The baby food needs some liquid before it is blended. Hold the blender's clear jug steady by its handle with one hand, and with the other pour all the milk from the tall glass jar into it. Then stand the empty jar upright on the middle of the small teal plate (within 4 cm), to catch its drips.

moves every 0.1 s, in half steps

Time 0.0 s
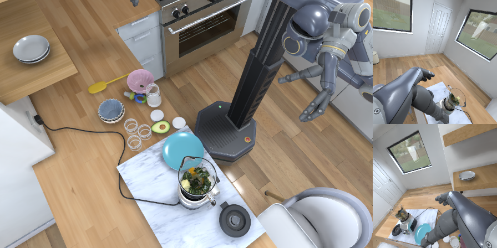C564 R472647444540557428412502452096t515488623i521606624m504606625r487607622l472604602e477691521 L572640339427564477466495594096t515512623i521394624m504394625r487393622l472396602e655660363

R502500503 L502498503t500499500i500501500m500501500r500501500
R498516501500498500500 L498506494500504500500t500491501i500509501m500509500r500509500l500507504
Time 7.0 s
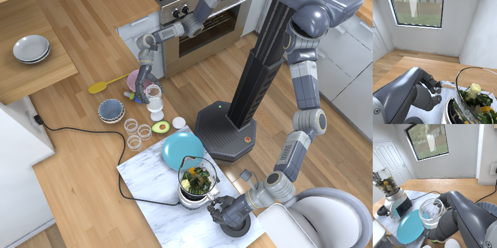C564 R469738400553560440427497432068t515506624i521589625m504591625r487589622l472586609e512733504 L526721281446579529547500588010t515470624i522443626m504446625r488451622l472449609e613698351

R520450416498518504500
R520450416498518504500
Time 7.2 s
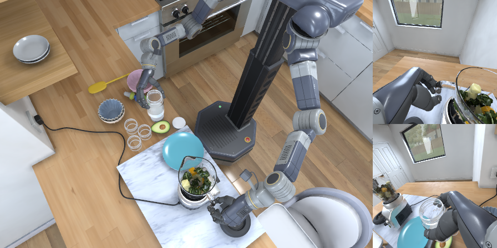C564 R471733390548560437423495437068t515506624i521589625m504591625r487589622l472586609e510732501 L526721281446579529547500588010t515470624i522443626m504446625r488451622l472449609e613698351

R520448416498518504500 Li498511496
R522448415498516504500
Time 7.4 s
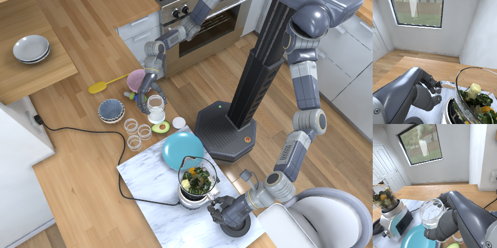C564 R473728380544561434419494441068t515506624i521589625m504591625r487589622l472586609e508730495 L526721281446579529547500588010t515470624i521443626m504446625r488451622l472449609e613698351

R522448415498516504500
R522450415498518504500
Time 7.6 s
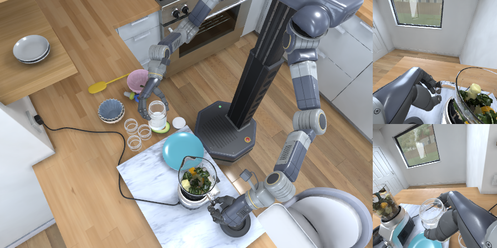C564 R475723370539561431416492446068t515506624i521589625m504591625r487589622l472586609e505727489 L526721281446579529547500588010t515470624i521443626m504446625r488451622l472449609e613698351

R520450416498518504500e483462429
R519448414498518504500e487456424
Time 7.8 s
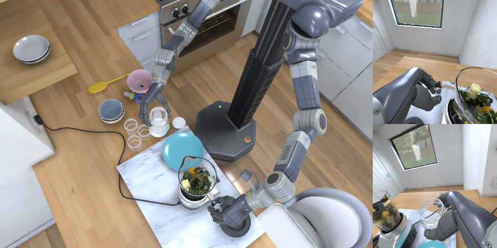C564 R477717360533561428413491452068t515506624i521589625m504591625r487589622l472586609e504723481 L526721281446579529547500588010t515470624i521443626m504446625r488451622l472449609e613698351

R519448414498518504500e498452419
R522450415498516504500e506448416
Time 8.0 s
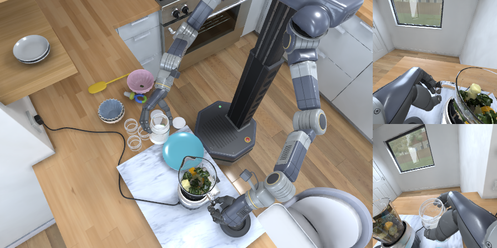C564 R479713352529561426411489456068t515506624i521589625m504591625r487589622l472586609e503718473 L526721281446579529547500588010t515470624i521443626m504446625r488451622l472449609e613698351

R523450417498514508500e512444417
R527448419498512516500e518442420
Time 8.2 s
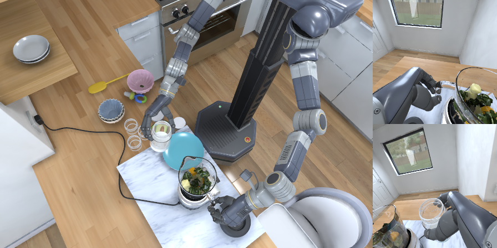C564 R482707340522562424409485461068t515506624i521589625m504590625r487589622l472586609e505712464 L526721281446579529547500588010t515470624i521443626m504446625r488451622l472449609e613698351

R529450422497508524500e521442428
R531454428497502531500e525444437
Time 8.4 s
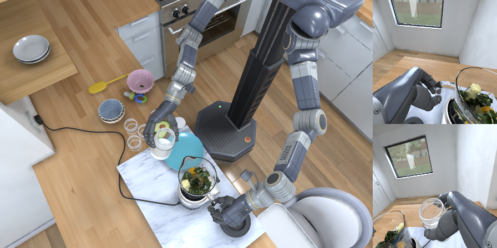C564 R485702331515563423410476463068t515506624i521589625m504590625r487589622l472586609e507706456 L526721281446579529547500588010t515470624i521443626m504446625r488451622l472449609e613698351

R531460443498498536500e523450448
R529466457498496536500
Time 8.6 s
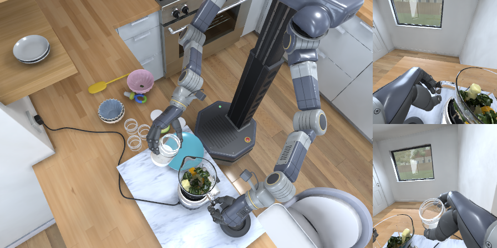C564 R488698324507563423415464462068t516506625i521589625m504590625r487589622l472586609e510701450 L526721281446579529547500588010t515470624i521443626m504446625r488451622l472449609e613698351

R523476470498494533500
R518482480499494527500 Lm500501500
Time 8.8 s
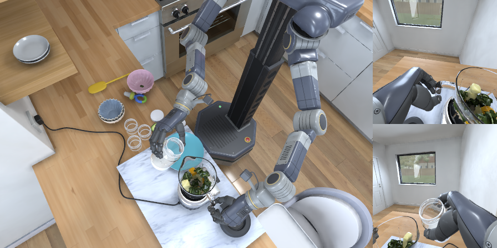C564 R491696320502564423421454460068t516506625i521589625m504590625r487589622l472586609e511698448 L526721281446579529547500588010t515470624i521443626m504446625r488451622l472449609e613698351

R510486490500496517500
R504492499
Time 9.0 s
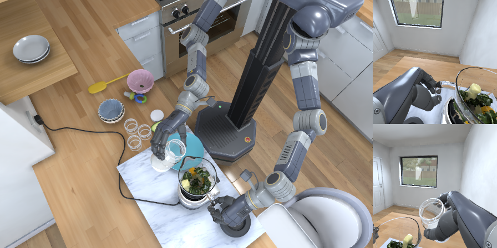C564 R491695319500564423423450459068t516506625i521589625m504590625r487589622l472586609e512697446 L526721281446579529547500588010t515470624i521443626m504446625r488451622l472449609e613698351

R502496503499500503500t500533495r501495500
R502496506
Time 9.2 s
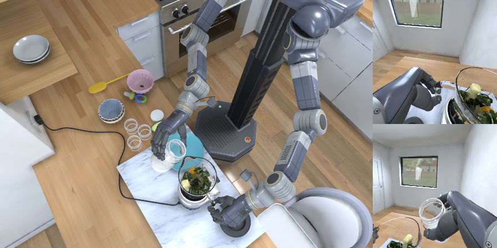C564 R491695319499564423424450459068t516506625i521589625m504590625r487589622l472586609e512697446 L526721281446579529547500588010t515470624i521443626m504446625r488451622l472449609e613698351

hold
hold
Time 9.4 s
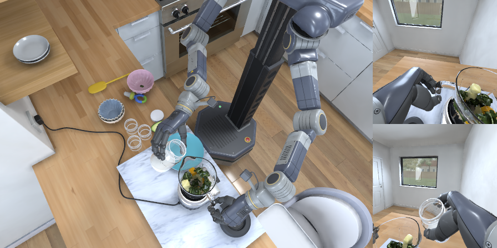C564 R491695319499564423424450459068t516506625i521589625m504590625r487589622l472586609e512697446 L526721281446579529547500588010t515470624i521443626m504446625r488451622l472449609e613698351

hold
hold
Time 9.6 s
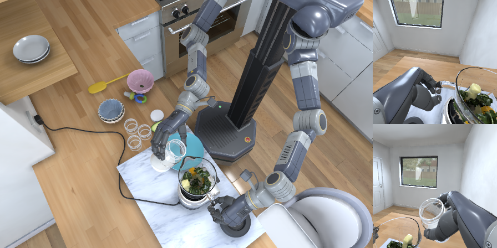C564 R491695319499564423424450460068t516506625i521589625m504590625r487589622l472586609e512697446 L526721281446579529547500588010t515470624i521443626m504446625r488451622l472449609e613698351

R501496509
hold
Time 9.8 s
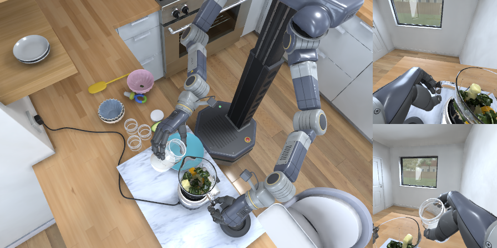C564 R491695320499564423424450460068t516506625i521589625m504590625r487589622l472586609e512697447 L526721281446579529547500588010t515470624i521443626m504446625r488451622l472449609e613698351

hold
Rt499533495
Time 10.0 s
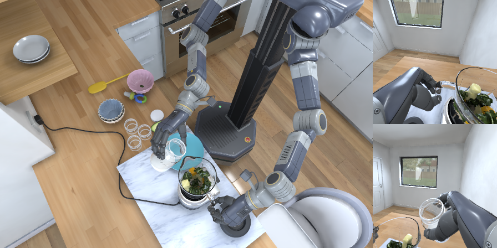C564 R491695320499564423424450460068t516506625i521589625m504590625r487589622l472586609e512697447 L526721281446579529547500588010t515470624i521443626m504446625r488451622l472449609e613698351

hold
R504494502499500503500
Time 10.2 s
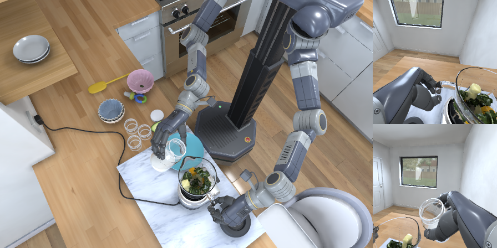C564 R491695320499564423424450460068t515506624i521589625m504590625r487589622l472586609e512697447 L526721281446579529547500588010t515470624i521443626m504446625r488451622l472449609e613698351

R510490493499498513500
R520484484500494524500
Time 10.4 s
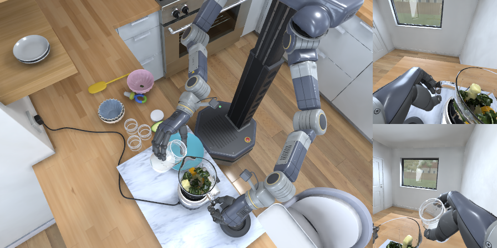C564 R492694318497563423426447459068t515506624i521588625m504590625r487589622l472586609e513697446 L526721281446579529547500588010t515470624i521443626m504446625r488451622l472449609e613698351

R526482478498494533500
R526482475498494536500
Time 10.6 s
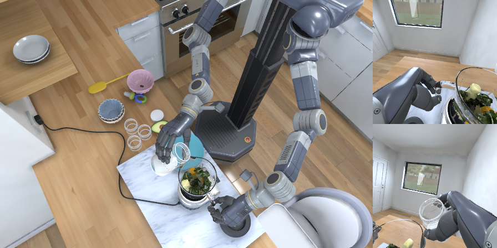C564 R495693315490562422436436457068t515506624i521588625m504590625r488589622l472586609e514695444 L526721281446579529547500588010t515470624i521443626m504446625r488451622l472449609e613698351

R528482474498494536500
R526482478499492537500
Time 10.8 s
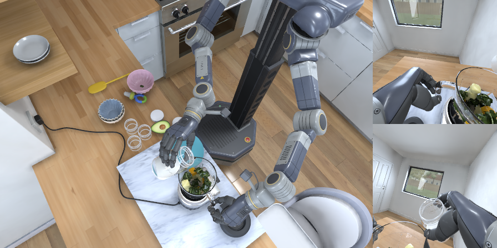C564 R498691311484560421446428456068t515506624i521588625m504590625r488589622l472586609e517692442 L526721281446579529547500588010t515470624i521443626m504446625r488451622l472449609e613698351

R522490485501492538500
R516494492506494537500
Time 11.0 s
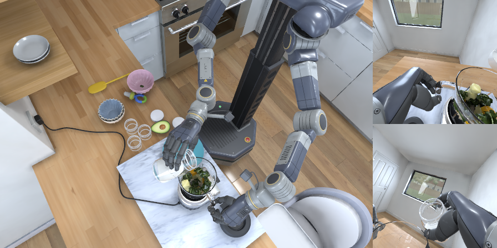C564 R499690309478558422458422454068t515506624i521588625m504590625r488589622l472586609e518690440 L526721281446579529547500588010t515470624i521443626m504446625r488451622l472449609e613698351

R515498494507496536500
R515498497508496533500
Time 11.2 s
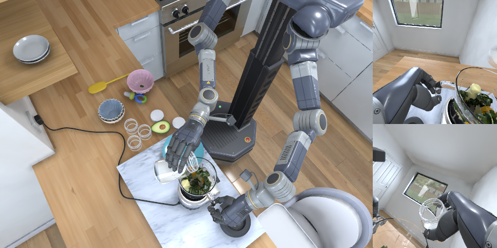C564 R501691307471557423470419451068t515506624i521588625m504590625r488589622l472586609e520688439 L526721281446579529547500588010t515470624i521443626m504446625r488451622l472449609e613698351

R511500502507496529500
R511500505506496527500
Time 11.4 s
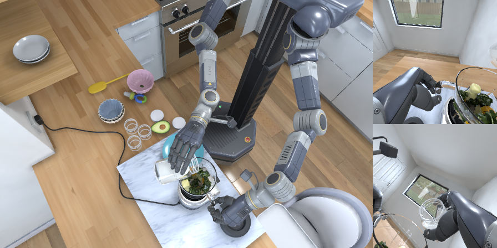C564 R501691307467556424479417448068t515506624i521588625m504590625r488589622l472586609e520688439 L526721281446579529547500588010t515470624i521443626m504446625r488451622l472449609e613698351

R510498508507496524500
R508498509506496523500 Lt501488497i500512496
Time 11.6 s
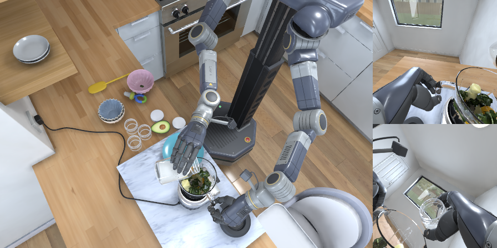C564 R502691307463555425487417445068t515506624i521588625m504590625r488589622l472586609e520688439 L526721281446579529547500588010t515470624i521443626m504446625r488451622l472449609e613698351

R507498507505496521500
R507498507505496518500
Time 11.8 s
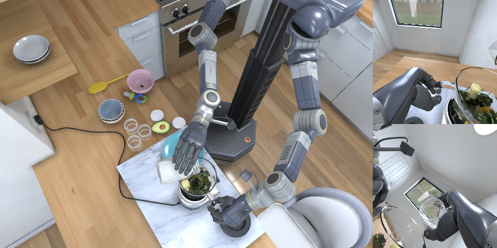C564 R502692307460554426494418443068t515506624i521588625m504590625r488589622l472586609e520688439 L526721281446579529547500588010t515470624i522444626m504446625r488451622l472449609e613698351

R507496507504496517500t502535495i500482499m500489499r500496500l500499500
R506496508503496515500
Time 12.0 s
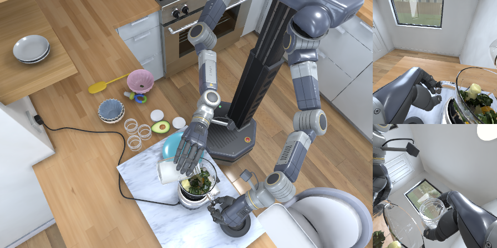C564 R503692307458553426500418442068t517506625i521588625m503590625r488588622l472585609e519688439 L526721281446579529547500588010t515470624i522444626m504446625r488451622l472449609e613698351

R506496508503498515500
R506496508505498514500
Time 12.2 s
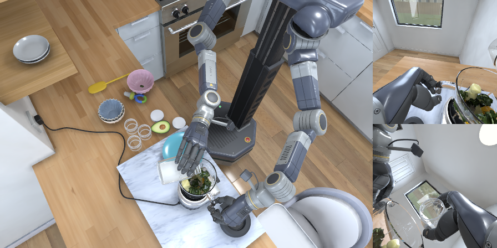C564 R503692307456551427505419441068t518505625i521588625m503589625r488588622l472585609e519688439 L526721281446579529547500588010t515470624i522444626m504446625r488451622l472449609e613698351

R507496507503498512500 L501498504498502501500
R504494507502498513500
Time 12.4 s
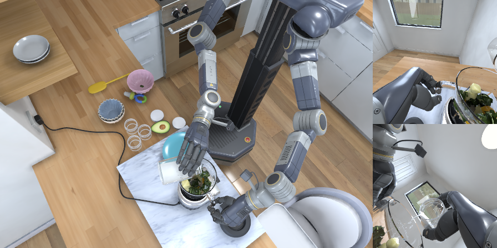C564 R504692307455551427508420440068t518505625i521588625m503589626r488588622l472585609e519688439 L526721281446579529548500588010t515470624i522444626m504446625r488451622l472449609e613698351

R504494507502496513500
R506496508503496515500 Lt500492498i499509497m500499500
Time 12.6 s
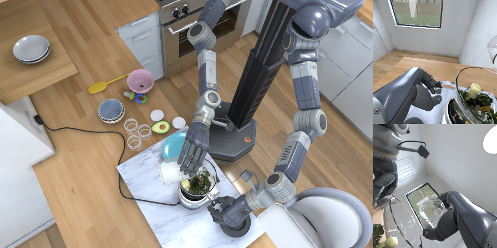C564 R504692307453549427514422439068t518505625i521588625m503589626r488588622l472585609e519687439 L526721281446579529548500588010t515470624i522444626m504447625r488451622l472449609e613698351

R506496508503498515500 Lt501490497
R507496507503498515500 Lt501492498m500501499
